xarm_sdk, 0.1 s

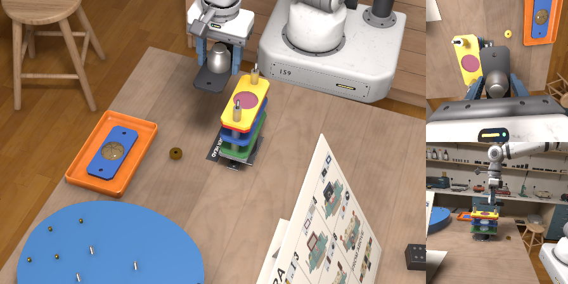R 476 -118 190, 1 0 -100, -4 -100 0, 57. Camera 1325 142 1011, -61 -19 -76, -32 95 2
arm.set_servo_cartesian([475.6, -118.3, 189.6, 179.9, -0.4, -2.1])
arm.set_gripper_position(443)

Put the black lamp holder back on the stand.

arm.set_servo_cartesian([490.4, -90.0, 227.5, 180.1, -0.4, -2.1])
arm.set_gripper_position(369)
